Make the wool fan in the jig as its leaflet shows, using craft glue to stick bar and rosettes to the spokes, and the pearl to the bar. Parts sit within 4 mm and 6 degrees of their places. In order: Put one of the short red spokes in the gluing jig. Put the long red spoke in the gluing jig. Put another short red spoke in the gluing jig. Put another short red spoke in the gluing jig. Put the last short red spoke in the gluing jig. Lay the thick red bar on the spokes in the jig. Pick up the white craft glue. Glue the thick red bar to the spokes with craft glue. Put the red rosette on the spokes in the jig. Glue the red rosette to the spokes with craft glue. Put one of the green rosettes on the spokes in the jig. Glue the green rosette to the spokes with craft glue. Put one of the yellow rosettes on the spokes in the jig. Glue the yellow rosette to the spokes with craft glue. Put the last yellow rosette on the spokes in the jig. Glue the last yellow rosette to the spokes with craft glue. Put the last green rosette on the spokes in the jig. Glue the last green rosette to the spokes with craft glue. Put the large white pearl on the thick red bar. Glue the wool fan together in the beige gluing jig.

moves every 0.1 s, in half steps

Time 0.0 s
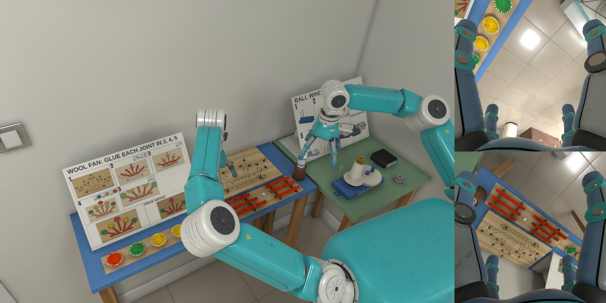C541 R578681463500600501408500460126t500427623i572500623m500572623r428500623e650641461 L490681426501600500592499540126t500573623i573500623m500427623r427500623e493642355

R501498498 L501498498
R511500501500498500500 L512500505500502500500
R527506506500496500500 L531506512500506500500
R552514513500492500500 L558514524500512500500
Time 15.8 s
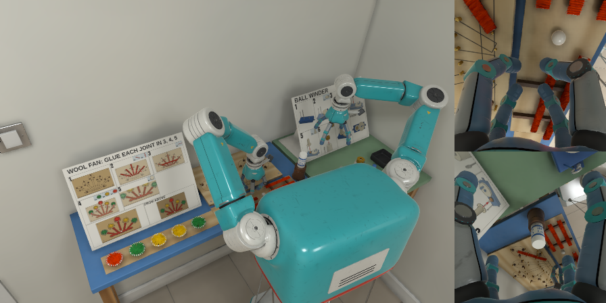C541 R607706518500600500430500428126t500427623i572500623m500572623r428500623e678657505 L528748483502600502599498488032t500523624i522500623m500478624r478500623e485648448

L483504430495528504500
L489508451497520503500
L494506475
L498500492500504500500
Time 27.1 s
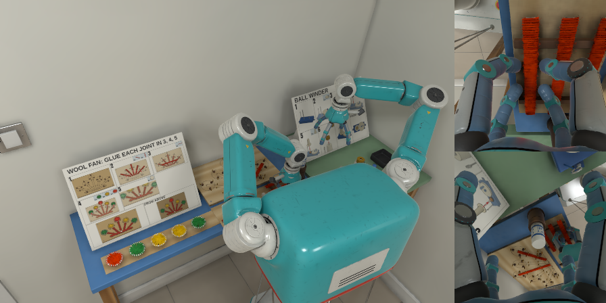C541 R607705518500600500430500428126t500427623i572500623m500572623r428500623e677657505 L564755487500600501403500525032t500523623i523500623m500478624r477500623e510661461

hold
L500498500
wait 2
Lt500496500i494500499m500506499r505500500
hold
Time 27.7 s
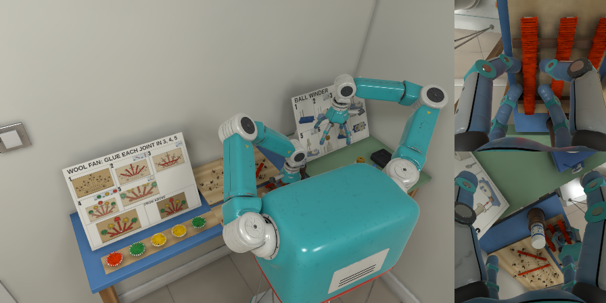C541 R607705518500600500430500428126t500427623i572500623m500572623r428500623e677657505 L564755488500600501403500525031t500523623i522500623m500478624r478500623e510661461

Lt500496500i495500500m500506500r505500500
Lt500496500i496500500m500505500r505500500
Lt500496500i495500500m500499500r501500500
Lt500499499i497500498m500503498r504500498
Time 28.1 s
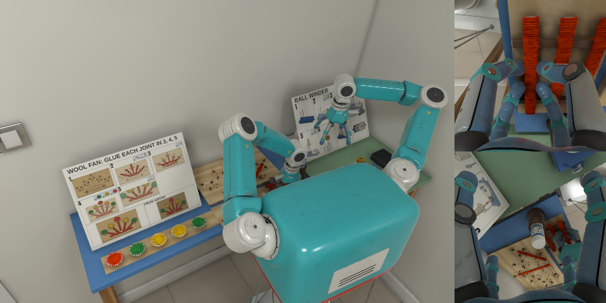C541 R607705518500600500430500428126t500427623i572500623m500572623r428500623e677657505 L564755488500600501403500525022t500518624i517500624m500482624r482500624e510661461

Lm500504498
Li498500498
L499494498i498500499m500503499r502500499
L499486498
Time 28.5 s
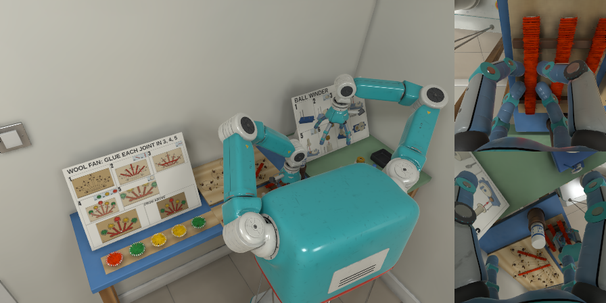C541 R607706518500600500430500428126t500427623i572500623m500572623r428500623e678657505 L564754487500600500403500525022t500519623i517500623m500483623r482500623e510661461

L498478501500506500500
L492474507500518500500r503500499
L483474512500534500500
L468476520500552500500
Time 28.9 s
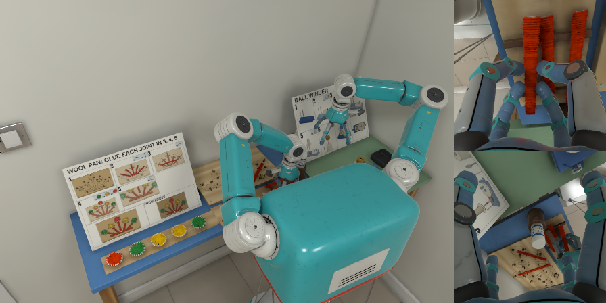C541 R607705518500600500430500428126t500427623i572500623m500572623r428500623e678657505 L562750489500600500408500538022t500519623i517500623m500483623r482500623e507660460

L458478527500564500500
L451486532500568500500
L451492532502568499500
L451494532501568502500
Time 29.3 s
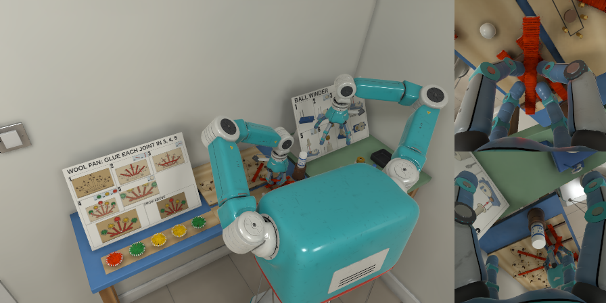C541 R607706518500600500430500428126t500427623i572500623m500572623r428500623e678657504 L551747496500600501441500581022t500519623i517500623m500483623r482500623e497663460

L451496532501568502500
L451496532500568500500
L451498532500568500500
L452498533502568499500
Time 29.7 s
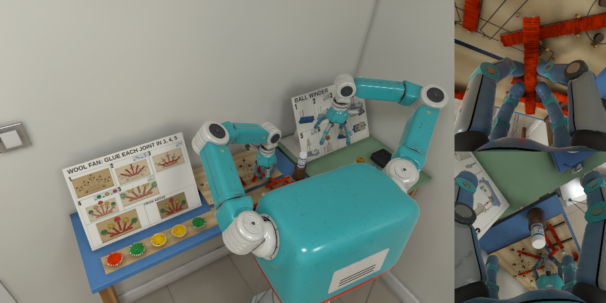C541 R607705518500600500430500428126t500427623i572500623m500572623r428500623e678657504 L540747504500600500488500599022t500519623i517500623m500483623r482500623e489668459

L453498531502568499500
L451498532501568502500
L451502532501568502500
L456506528501564502500
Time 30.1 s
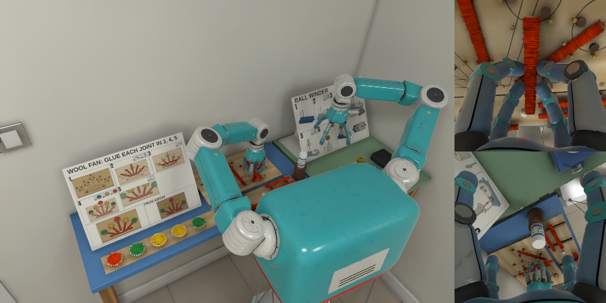C541 R607706518500600500430500428126t500427623i572500623m500572623r428500623e678657504 L529748511500600501537499593022t500519623i517500623m500483623r482500623e484673459

L461510524500556500500
L474512518500544500500
L485512511502530499500
L495504504t500498500
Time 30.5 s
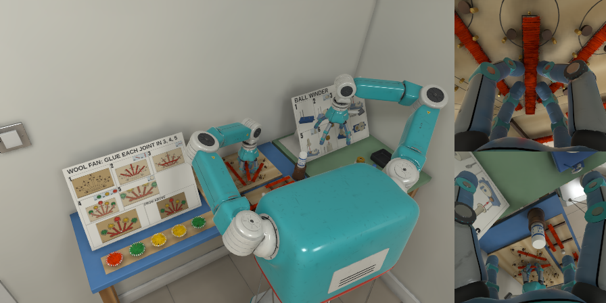C541 R607706518500600500430500428126t500427623i572500623m500572623r428500623e678657504 L524751514500600501562499579022t500519623i517500623m500483623r482500623e482678459

L498498501500504500500
hold
L501498498
hold
hold
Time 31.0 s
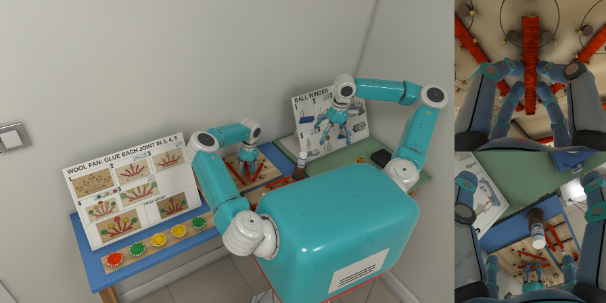C541 R607706518500600500430500428126t500427623i572500623m500572623r428500623e678657505 L524751514500600501563499578022t500518623i517500623m500483623r482500623e482678459

L499502498507498502500
L501508496513498502500
L500508494513500502500
L500506494513500500500
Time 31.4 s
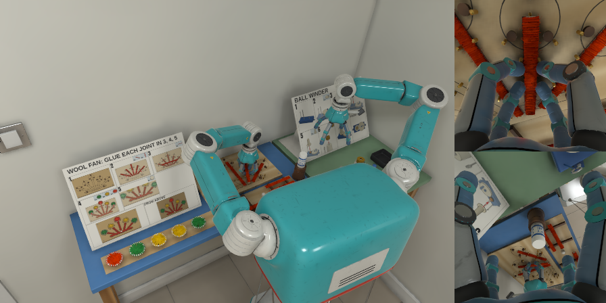C541 R607705518500600500430500428126t500427623i572500623m500572623r428500623e677657505 L524752514499600508562495578022t500518623i517500623m500483623r482500623e480677458

L500502494
L500500494502500501500
L501498496
hold
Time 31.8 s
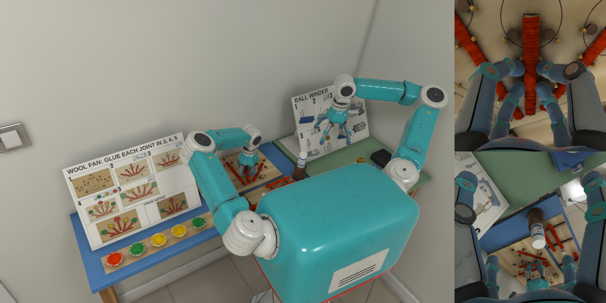C541 R607706518500600500430500428126t500427623i572500623m500572623r428500623e677657505 L524753513498599511562492578021t500518623i517500623m500483623r482500623e479677457

hold
L501496498m500502499
L501494498t500499500i499500500m500501500r501500500
L499492498t500501500i501500500m500499500r499500500
L499490498t500502500i502500500m500498500r498500500
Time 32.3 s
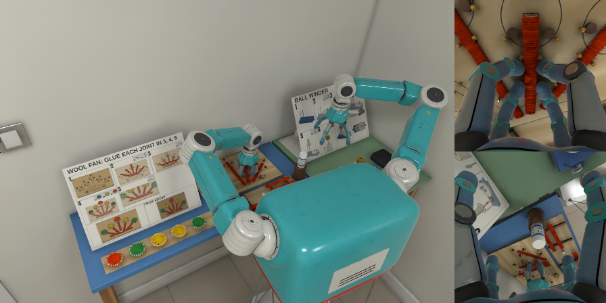C541 R607706518500600500430500428126t500427623i572500623m500572623r428500623e677657505 L524753513498599511562492578023t500519623i518500623m500482623r481500623e479676457

L501484498t500503500i503500500m500497500r497500500
L503480497500498500500t500504500i503500500m500497500r497500500e501486498
L508480493499484498500t500502500i503500500e503482497
L517484488499468498500t500501500m500497500r498500500e511482501
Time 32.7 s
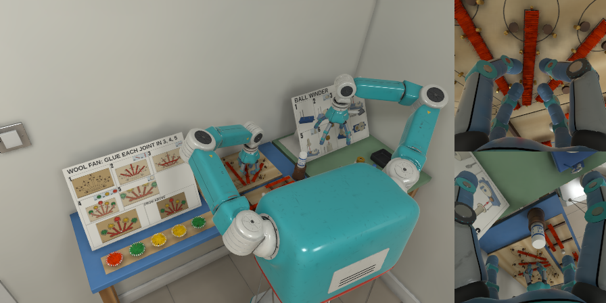C541 R607705518500600500430500428126t500427623i572500623m500572623r428500623e678657504 L525750513498599511558492581029t500522623i521500623m500480623r479500623e479674457

L528488481499450498500i502500500
L535490477499438496500
L537494472499434496500
L538494474499432496500
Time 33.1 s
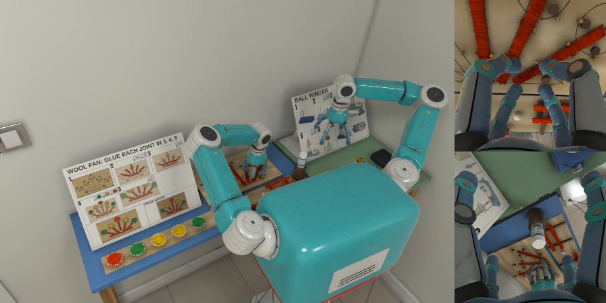C541 R607706518500600500430500428126t500427623i572500623m500572623r428500623e678657505 L532748507496600509514492599031t500522623i522500623m500478623r478500623e483670458

L540496473497432497500
L540496473496432495500
L540498473498432494500
L538498474499432496500
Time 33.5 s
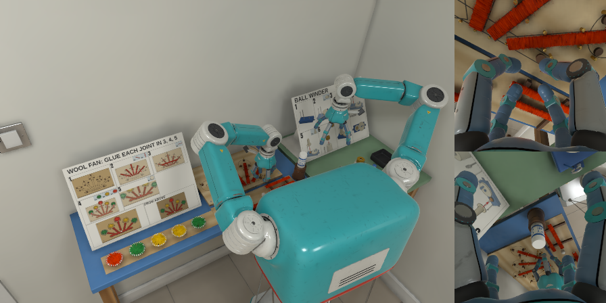C541 R607706518500600500430500428126t500427623i572500623m500572623r428500623e678657505 L541748502497600505464494593031t500522623i523500623m500477623r478500623e488668459

L537498472497432497500e531484505
L538498474499432496500e530482503
L538498474499430496500e530484503
L537498472499432496500
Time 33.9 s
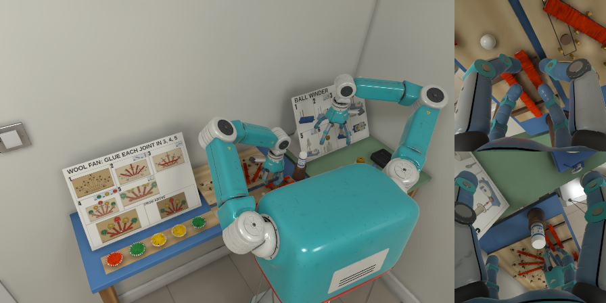C541 R607706518500600500430500428126t500427623i572500623m500572623r428500623e677657505 L549748496497600502423497563031t500522623i523500623m500477623r478500623e495664460

L536502474499436496500
L531504478497442497500
L524504482497454497500
L517504487499468498500
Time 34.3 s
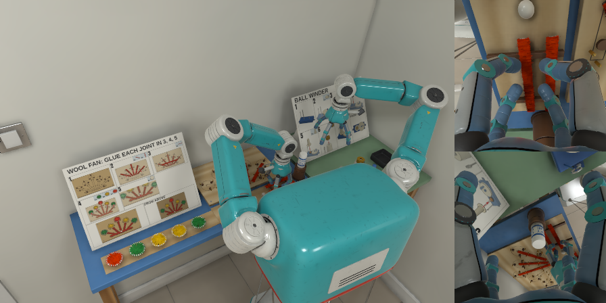C541 R607706518500600500430500428126t500427623i572500623m500572623r428500623e677657505 L555749492499600500404499529031t500522623i523500623m500477623r478500623e500662460

L510502493499484498500
hold
hold
hold
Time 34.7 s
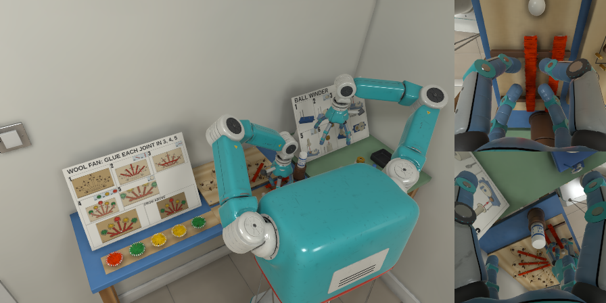C541 R607706518500600500430500428126t500427623i572500623m500572623r428500623e677657505 L556750492500600500403500525031t500522623i523500623m500477623r478500623e501662460

L513506509502500499500
L526514515
L522520512
L510520505
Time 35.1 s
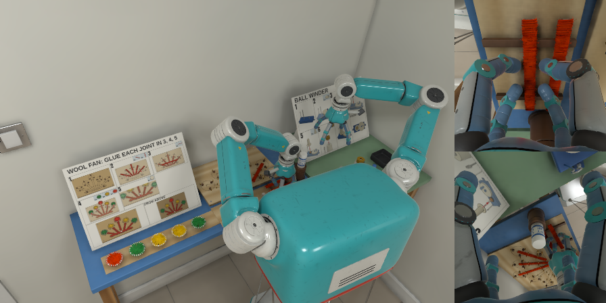C541 R607706518500600500430500428126t500427623i572500623m500572623r428500623e677657505 L560753494500600500403500525031t500522623i523500623m500477623r478500623e504665462

L502514501
hold
hold
hold
Lt500495500i496500500m500504500r505500500
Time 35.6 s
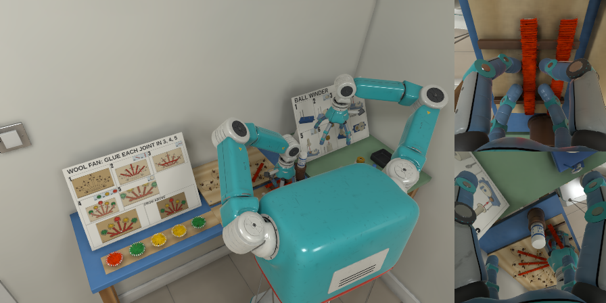C541 R607705518500600500430500428126t500427623i572500623m500572623r428500623e677657505 L560755494500600500403500525031t500522623i523500623m500477623r478500623e505666463

Lm500505500
Lt500495500i495500500m500505500r505500500
Lt500495500i495500500m500505500r506500500
Lt500494500i495500500m500505500r506500500
Lt500498499i497500499m500503499r503500499
Lt500498498i497500498m500504498r503500498
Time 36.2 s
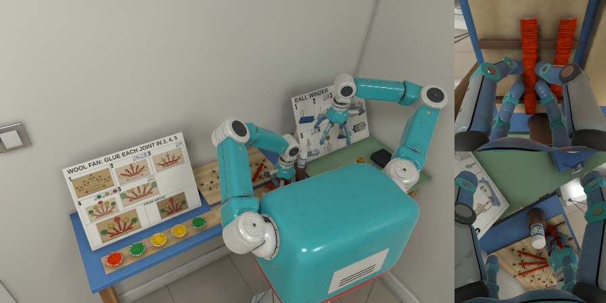C541 R607705518500600500430500428126t500427623i572500623m500572623r428500623e677657505 L560755494500600501403500525021t500516624i518500624m500482624r483500624e505666463

Lm500503498
hold
L501490498
L498478499501502502500
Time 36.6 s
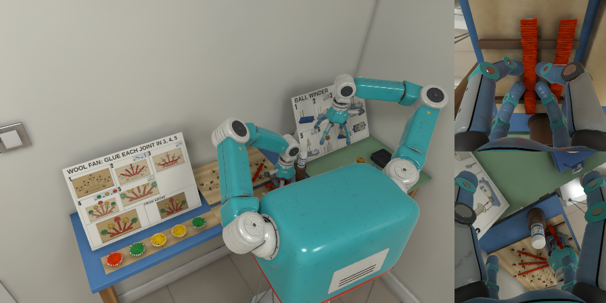C541 R607706518500600500430500428126t500427623i572500623m500572623r428500623e677657505 L560754494500600500403500525021t500517623i518500623m500482623r483500623e505666463

L482468501501514502500
L459464504500530500500
L428472509499546498500
L404482515500558500500
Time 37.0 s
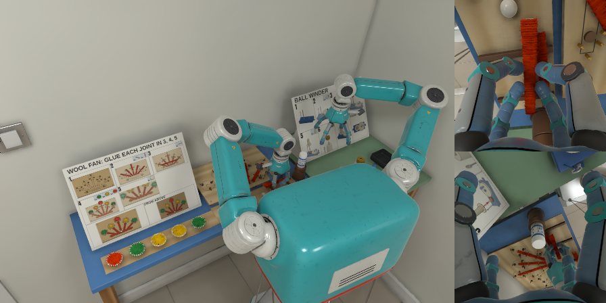C541 R607705518500600500430500428126t500427623i572500623m500572623r428500623e677657505 L551748496500600501410500544021t500517623i518500623m500482623r483500623e496663460

L392490516500564500500
L390494517501564502500
L390496515501564502500
L392498516500564500500
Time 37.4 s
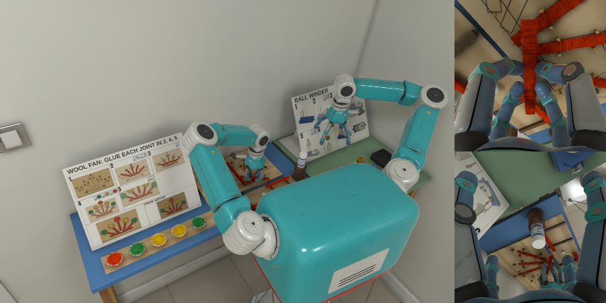C541 R607706518500600500430500428126t500427623i572500623m500572623r428500623e678657504 L527747499500600501440499580021t500517623i518500623m500482623r483500623e478666454

L400502516500562500500
L410506513501556502500
L432512510501544502500
L456516505501530502500
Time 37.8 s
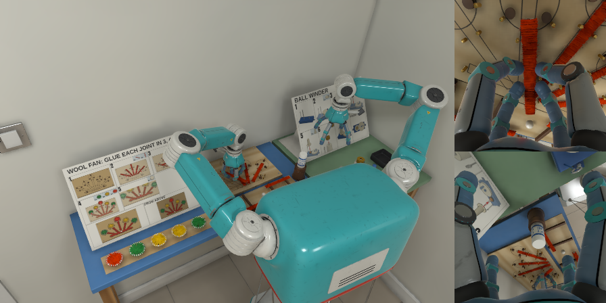C541 R607706518500600500430500428126t500427623i572500623m500572623r428500623e678657504 L509749502500600501473499596021t500517623i518500623m500482623r483500623e467671448

L480512502500516500500
hold
hold
hold
hold
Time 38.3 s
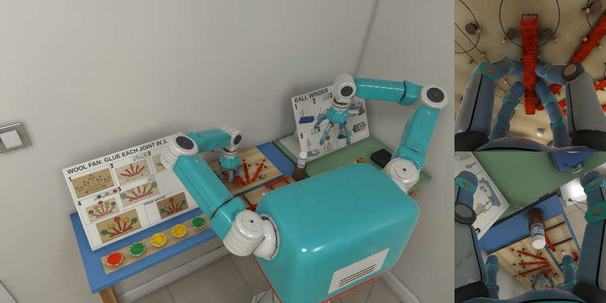C541 R607705518500600500430500428126t500427623i572500623m500572623r428500623e678657504 L505751503500600501484500599021t500517623i518500623m500482623r483500623e466672448

L499502498504500507500
L499508498508502514500
L504508499510502514500
L504506499507500508500
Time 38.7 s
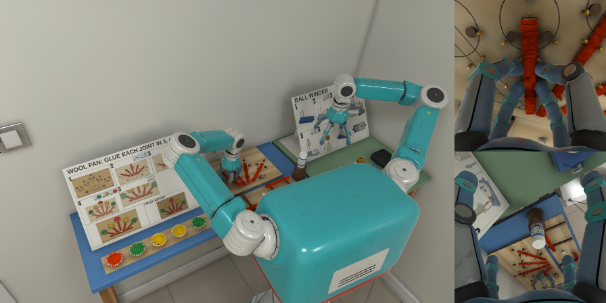C541 R607705518500600500430500428126t500427623i572500623m500572623r428500623e677657505 L505752503494600504485495599021t500516623i518500623m500482623r483500623e467671448

L503502497504500505500
L505500494
L503498497500500500500
hold
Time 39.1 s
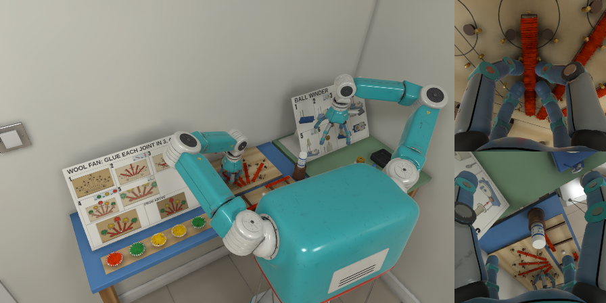C541 R607706518500600500430500428126t500427623i572500623m500572623r428500623e677657505 L506753503491599507485492598021t500517623i518500623m500482623r483500623e468671449

L501498498
L501498498
Lt500499500i498500499r502500499
L501496498i499500500m500501500r501500500
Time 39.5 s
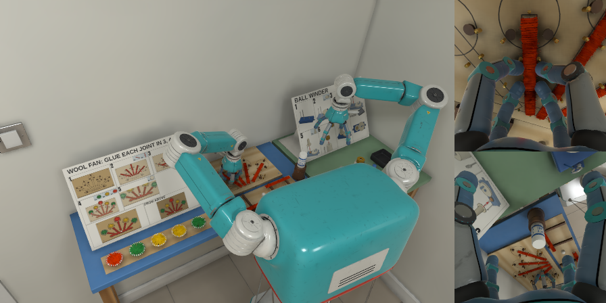C541 R607706518500600500430500428126t500427623i572500623m500572623r428500623e677657505 L506753503491599507485492598021t500517623i518500623m500482623r483500623e468671449

L501494498t500501500i501500500m500499500r499500500e504492501
L501492498t500502500i502500500m500498500r498500500
L502490499t500503500i503500500m500496500r496500500
L501486498t500504500i504500500m500496500r496500500
